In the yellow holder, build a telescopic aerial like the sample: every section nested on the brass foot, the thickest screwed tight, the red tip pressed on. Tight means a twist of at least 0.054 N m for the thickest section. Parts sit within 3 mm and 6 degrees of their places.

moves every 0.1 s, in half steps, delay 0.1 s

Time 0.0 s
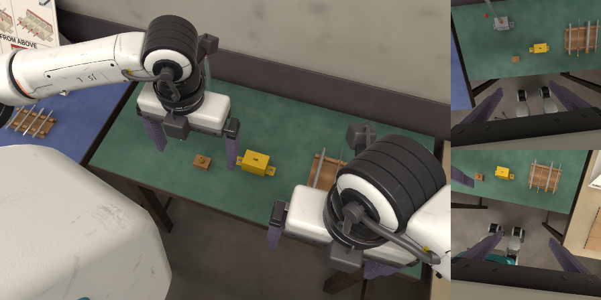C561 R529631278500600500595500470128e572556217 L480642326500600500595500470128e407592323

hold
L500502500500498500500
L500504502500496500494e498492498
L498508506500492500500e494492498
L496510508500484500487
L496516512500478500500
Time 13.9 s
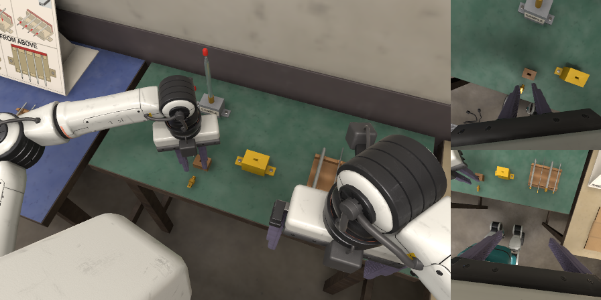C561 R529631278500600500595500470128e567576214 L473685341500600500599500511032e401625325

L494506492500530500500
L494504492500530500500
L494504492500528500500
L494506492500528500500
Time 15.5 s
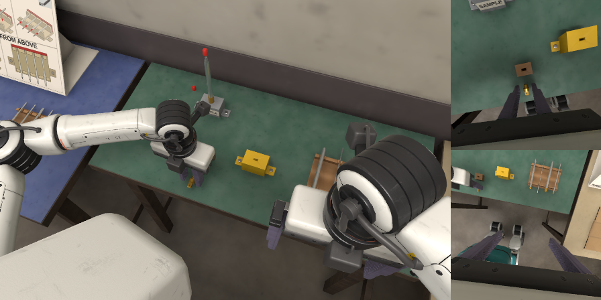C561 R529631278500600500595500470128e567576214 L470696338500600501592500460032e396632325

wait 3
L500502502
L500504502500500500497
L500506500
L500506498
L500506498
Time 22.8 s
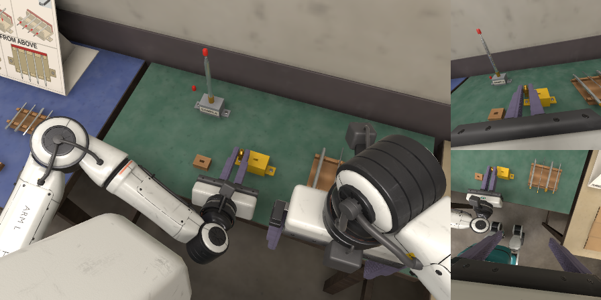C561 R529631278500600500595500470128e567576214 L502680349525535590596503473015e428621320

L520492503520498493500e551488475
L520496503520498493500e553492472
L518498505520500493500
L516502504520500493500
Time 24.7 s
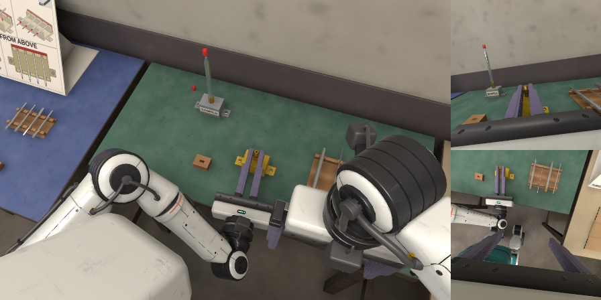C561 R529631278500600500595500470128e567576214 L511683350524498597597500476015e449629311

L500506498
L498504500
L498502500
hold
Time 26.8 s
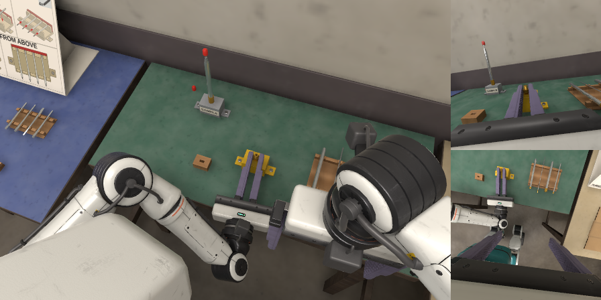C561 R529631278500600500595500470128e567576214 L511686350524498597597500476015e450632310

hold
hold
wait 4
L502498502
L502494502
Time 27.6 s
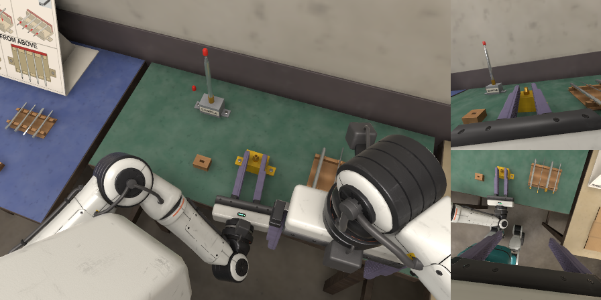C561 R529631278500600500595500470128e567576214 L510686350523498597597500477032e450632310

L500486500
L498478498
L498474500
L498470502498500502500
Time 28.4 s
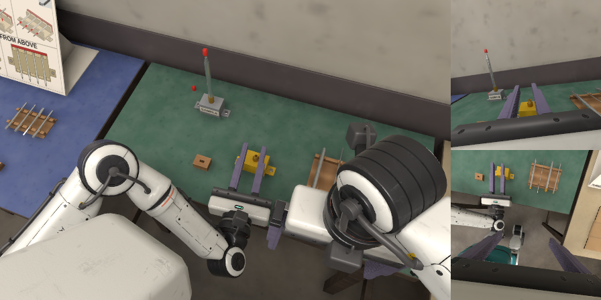C561 R529631278500600500595500470128e567576214 L509676350525502597597501475032e446622312

L470482513478502505500
L466486511476502507500
L466486511474502507500
L468486511474502507500
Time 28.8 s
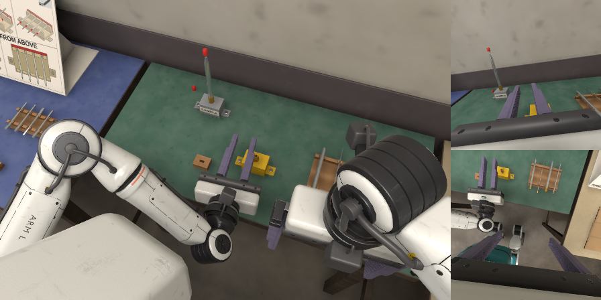C561 R529631278500600500595500470128e567576214 L503672353525519595597501474032e433612315

L468486513474502507500
L468488511474502507500
L466488511474502507500
L466488511476502507500
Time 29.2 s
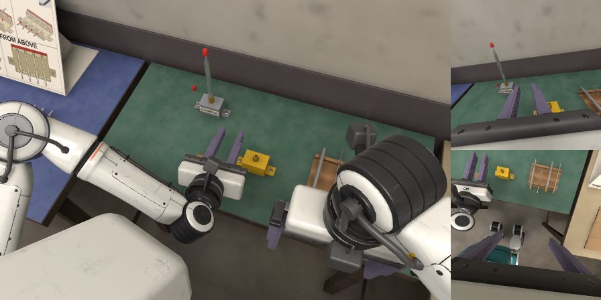C561 R529631278500600500595500470128e567576214 L495668355525539589596501472032e417604317

L464488511476502507500
L462488513476502507500
L462488515480504505500
L462490515484508504500
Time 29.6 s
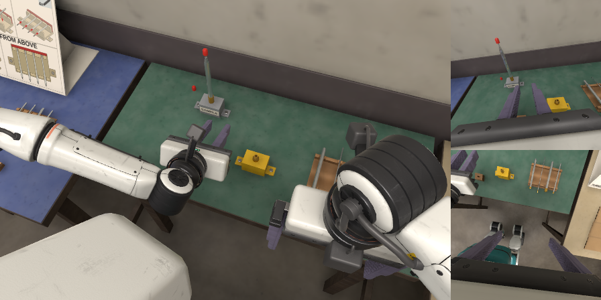C561 R529631278500600500595500470128e567576214 L487666358524555580595501470032e402599316

L460488517490510504500
L457488521492510502500
L455490521494510502500
L453490521496512502500
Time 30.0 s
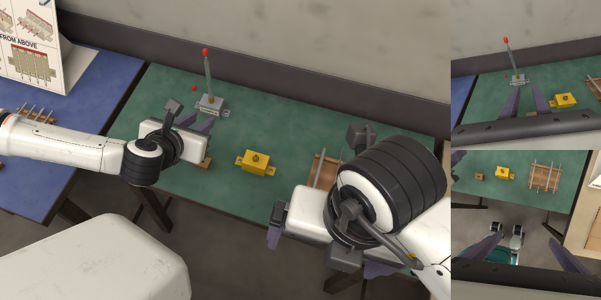C561 R529631278500600500595500470128e567576214 L478663362528563572593500464032e387599314

L453492523496512502500
L453492527496512504500
L455492527496512504500
L457490525496512502500
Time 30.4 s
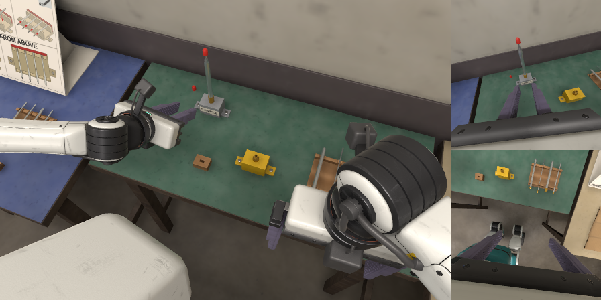C561 R529631278500600500595500470128e567576214 L468661367533566567589501455032e372603311

L457492521496510502500
L457492521496510502500
L461492519496510502500
L466492515496508502500
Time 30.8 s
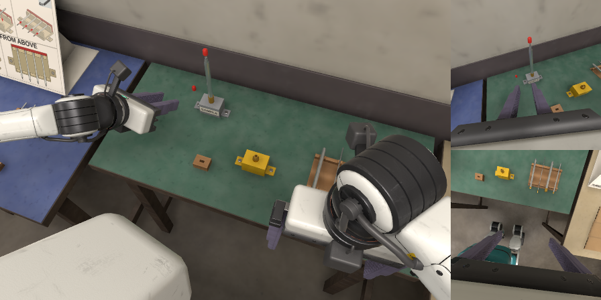C561 R529631278500600500595500470128e567576214 L458659372538569562585501447032e362607306

L474494511498506500500
L480496511500504500500
L488500506
L494502504498502502500
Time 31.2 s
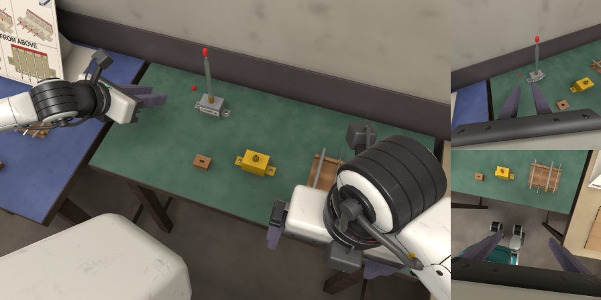C561 R529631278500600500595500470128e567576214 L452658375541570559582500443032e357610304

hold
L498500500500500500500
hold
hold
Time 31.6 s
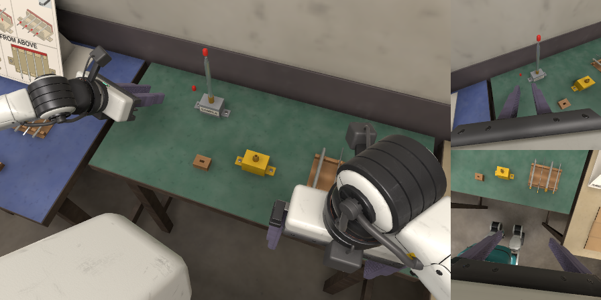C561 R529631278500600500595500470128e567576214 L451658376541571558581500442032e356610303

hold
R500500500500502502500
R496500502502504506500
R492500504504508510500
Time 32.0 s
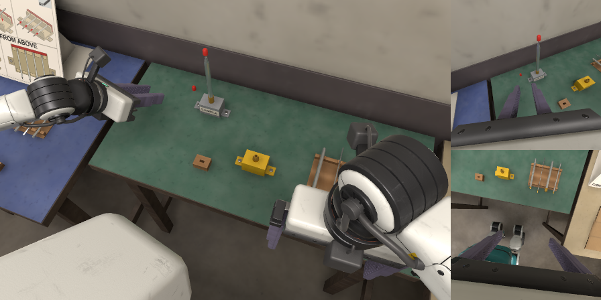C561 R529631278499600500595501469128e567576214 L451658375541571558581500442032e356610303

R486500504504514516500e508506484
R482498509505520524500e511510478
R478494513507524530500e517516476
R476490517509528536500e521520471
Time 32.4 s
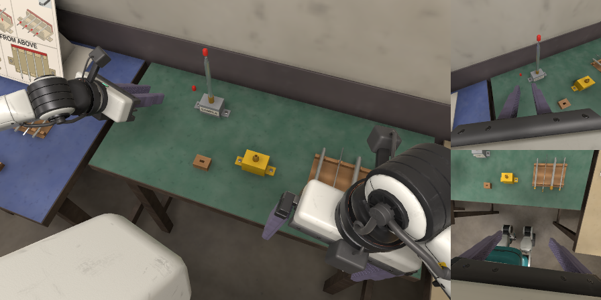C561 R525631280485599505589516458128e569578211 L451658375541571558581500442032e356610303

R473482519509532542500e523524465
R471474525507538550500e525530465
R471464531506542556500e529536463
R475450537504546562500e531542461
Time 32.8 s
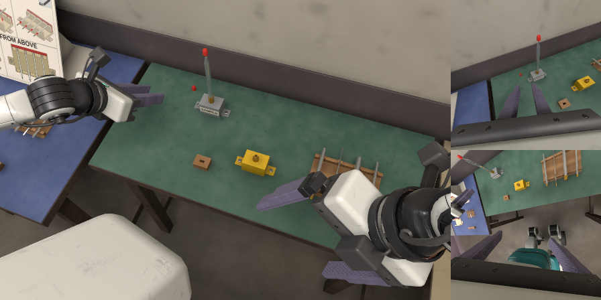C561 R519626285455587519564546439128e574583204 L451658375541571558581500442032e356610303

R483436542502548570500e531548461
R495424546500548578500e533556461
R511412550494550586500e535564463
R532406553489550594500e533570469
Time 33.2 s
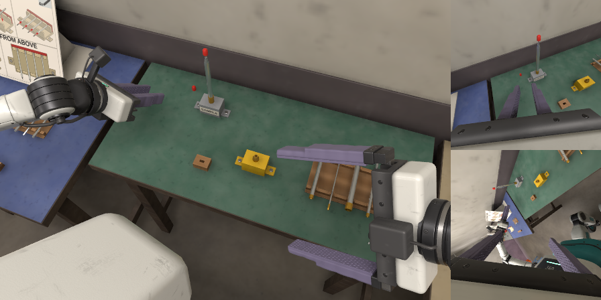C561 R517610295426552543504566425128e581594195 L451658375541571558581500442032e356610303

R554406555485548600500e531576473
R578412558479544607500e531582481
R600428559471538613500e530586491
R616456563465532619500e528594499
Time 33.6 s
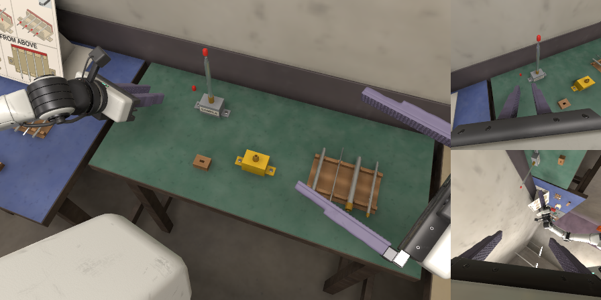C561 R531590307426498567435528429128e588610189 L451658375541571558581500442032e356610303

R624488569459528623500e524596509
R618528575454520625500
R598572581448512626500
R566614586439504624500
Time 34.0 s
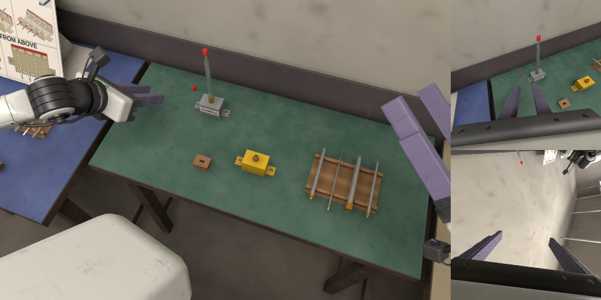C561 R557592323459468586440438449128e593630191 L451658375541571558581500442032e356610303

R524648585431498620500
R476666579427492612500
R444670570423492602500e498564574
R438656558423496590500e494546580
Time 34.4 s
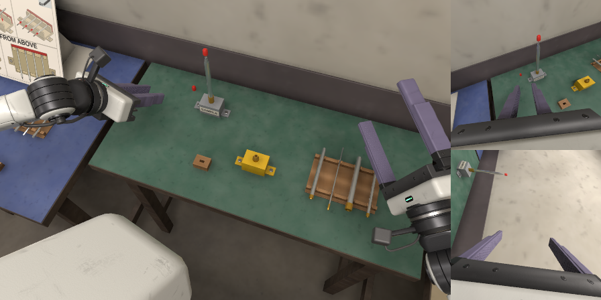C561 R559625341478491597521402496128e595649203 L451658375541571558581500442032e356610303

R451630545426502574500e494524576
R467604535430508560500e494502576
R471586525433512550500e494490572
R468576513435514542500e492478572
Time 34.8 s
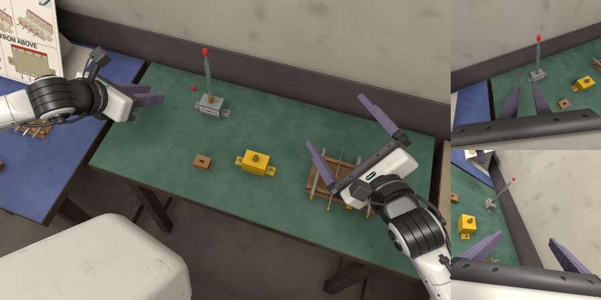C561 R548652350474531592569439540128e594655221 L451658375541571558581500442032e356610303

R464568499437514534500e488474572
R462556487437514526500e486466570
R463546475438514518500e484458566
R469536465440516512500e484452558
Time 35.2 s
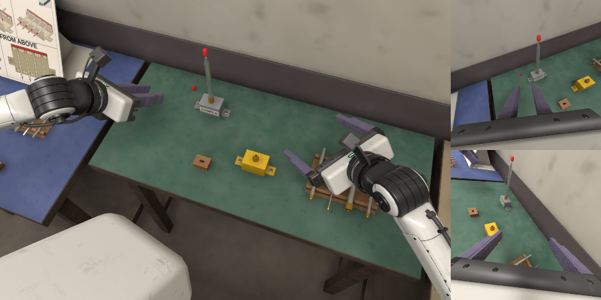C561 R540667349471565571584482551128e591650237 L451658376541571558581500442032e356610303

R477526457444520506500e482444555
R487514452448522499500e479444549 Le502494498
R497504452450522497500e477444543 Le502490498
R509498454454526495500e477444537
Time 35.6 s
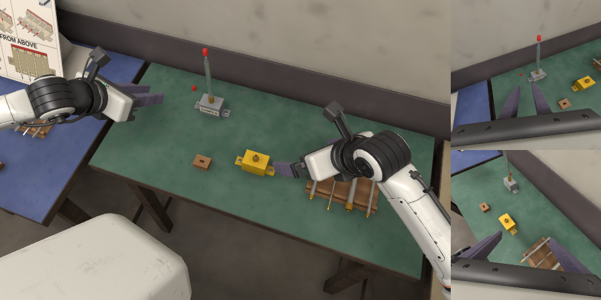C561 R535671339477588542592505539128e587638248 L451658376541571558581500442032e356609303

R521492459460530493500e479442527
R529486467466534493500e482446516
R535482473472538493500e482450515
R537482477476540493500e482454513
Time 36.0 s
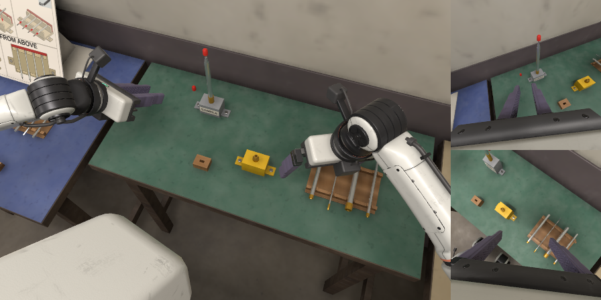C561 R541669331489598519599509513128e583626254 L451658375541571558581500442032e356609303

R537480481480538495500e484458508
R534478485484534494500e486462504
R530478487486530494500e488468500
R526480487488526494500e488472500
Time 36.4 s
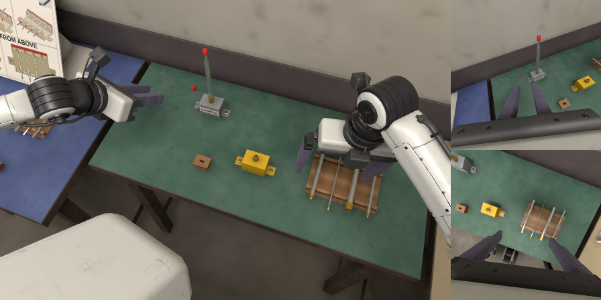C561 R548664327497600506599504483128e580617256 L451658375541571558581500442032e356609303

R522482489492522496500e492476498
R516484492496518496500e494482500
R512488494496512498500e496488498
R506494496498506498500
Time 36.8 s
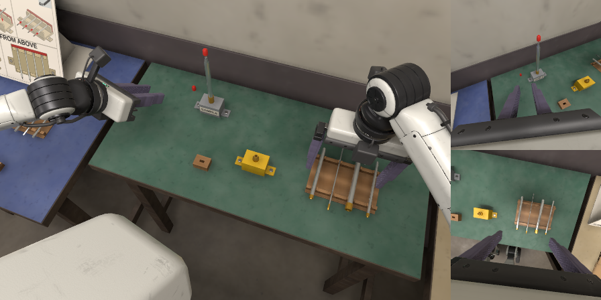C561 R553661325500600501595500468128e578611255 L451658375541571558581500442032e356609303

hold
R500500500500500500500
hold
hold
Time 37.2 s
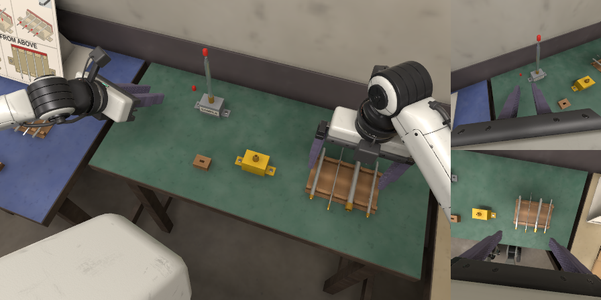C561 R553660324500600500594500466128e578611255 L451658375541571558581500442032e356609303

R502502502500500500497
R502506504500500500489
R502512508
R504516510500500500476
R504520512
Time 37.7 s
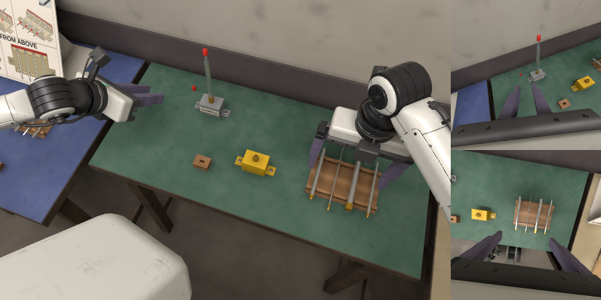C561 R554662325500600500594500466123e577611256 L451658375541571558581500442032e356609303

R502524514500500500481
R505532518
R507538522500500500478
R507542524
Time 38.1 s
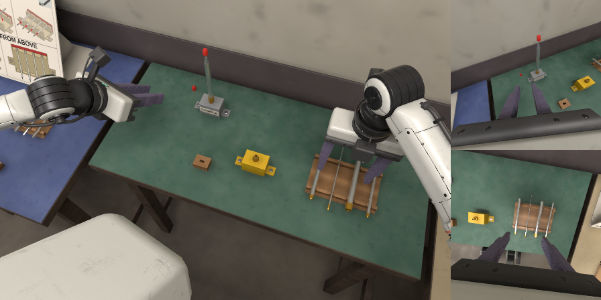C561 R555667328500600500594500466085e577614258 L451658375541571558581500442032e356609303

R507544526500500500477
R511546526
R513548524502502500480
R511548520e496514510
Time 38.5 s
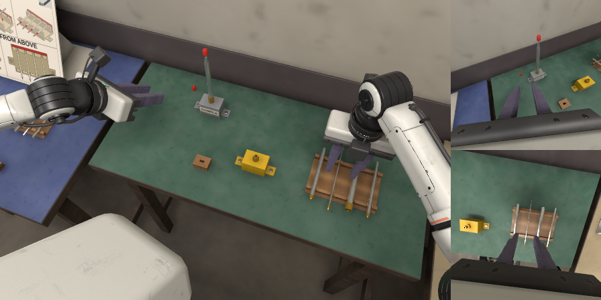C561 R556677334500600499594500466042e575619262 L451658375541571558581500442032e356609303

R508548516
R506548514
R506546512
R504540508
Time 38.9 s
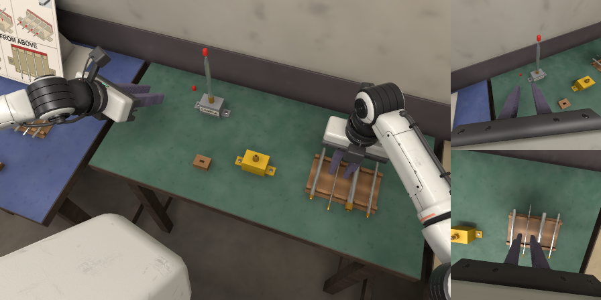C561 R558688338500600500594500465023e575623264 L451658375541571558581500442032e356609303

R502532502
R502526500
R502520502
R500514502
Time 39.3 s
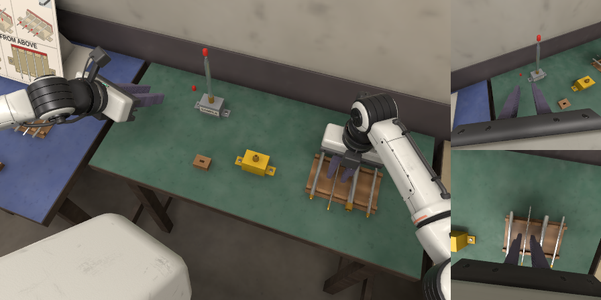C561 R559696339500600500594500465023e575627265 L451658375541571558581500442032e356609303

R498508500
R498504500
hold
hold
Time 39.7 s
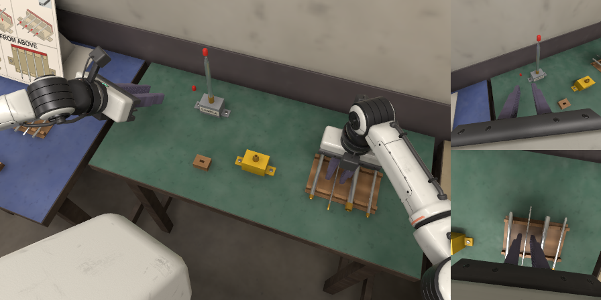C561 R559698339500600500594500465023e575628265 L451658375541571558581500442032e356609303

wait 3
R502500500500500500495
hold
R500500500500500500495
R500500500
R500500500500500500495
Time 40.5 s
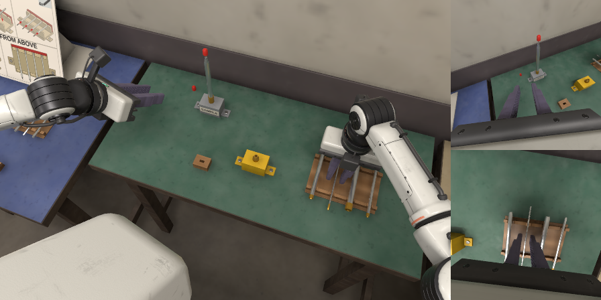C561 R559698339500600500594500465018e575628265 L451658375541571558581500442032e356609303

hold
hold
hold
R500500500500500500496
hold
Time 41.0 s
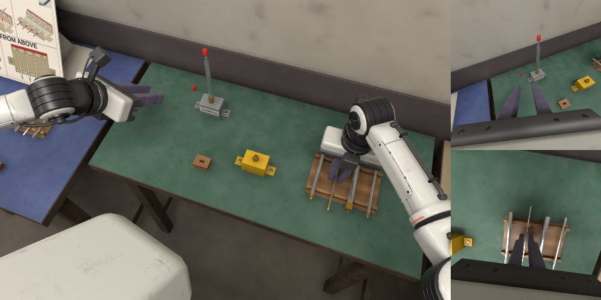C561 R559698339500600500594500465013e575628265 L451658375541571558581500442032e356609303

R500500500500500500497
hold
hold
hold
R500496500
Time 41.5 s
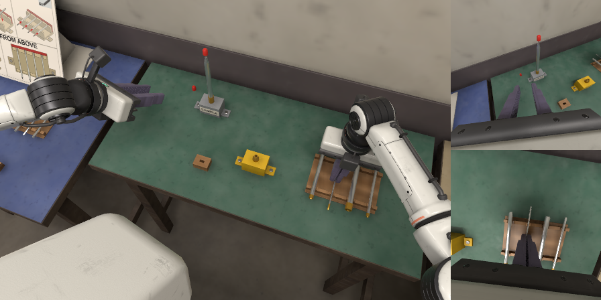C561 R559698339500600500594500465003e575628265 L451658375541571558581500442032e356609303

R500494500
R502492500
R502490502
R502486502
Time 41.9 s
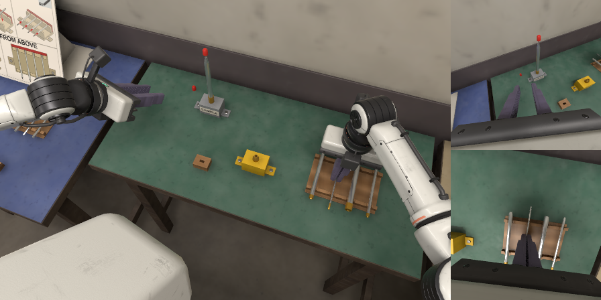C561 R560696339500600500594500465003e575627265 L451658375541571558581500442032e356609303

R500486500
R500490500
R500496500
R498498500
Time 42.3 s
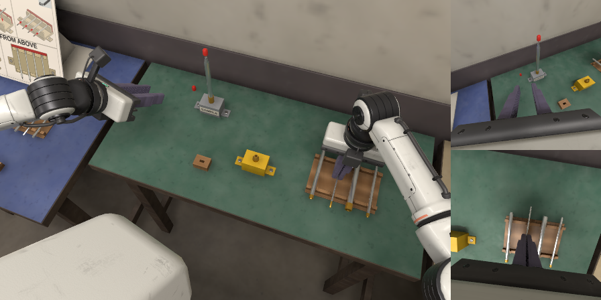C561 R560694339500600500594500465003e575626265 L451658375541571558581500442032e356609303

hold
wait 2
R500498500
R498494500502498500500
R496488500504498498500
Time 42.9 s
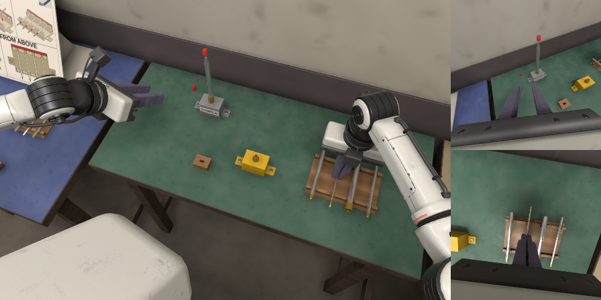C561 R559694339500600500594500465003e574626265 L451658375541571558581500442032e356609303

R498484500506500498500
R496476500508498500500
R496472502510498500500e511480482
R492470504512498498500
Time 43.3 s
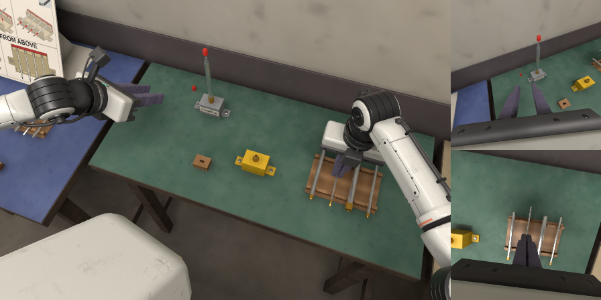C561 R559690339501600505594501467003e576624263 L451658375541571558581500442032e356609303

R488470504514498498500
R484470504518496497500
R484470504520496497500
R478474505522496497500
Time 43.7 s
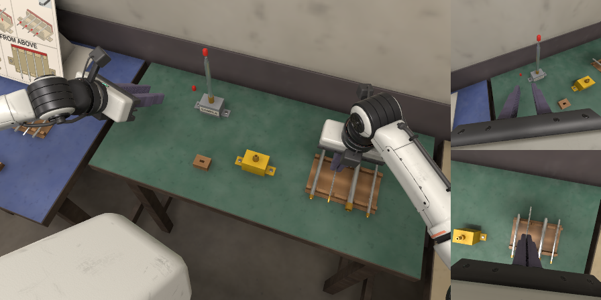C561 R556683340503599516595502469003e579621258 L451658376541571558581500442032e356609303

R476478507522496497500
R474482509522494497500
R472484509524494497500
R472486509524496497500
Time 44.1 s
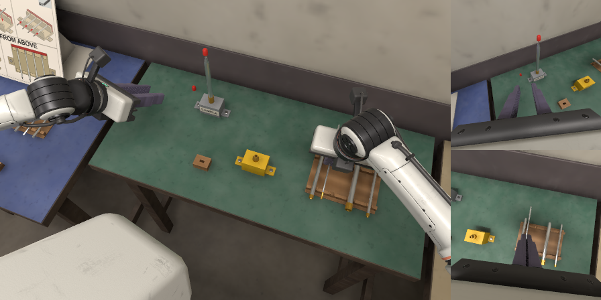C561 R551678342505594533596505473003e583620253 L451658375541571558581500442032e356609303

R472484511524496497500
R472484511524494497500
R472484509524494497500
R472484507526496497500e508496484
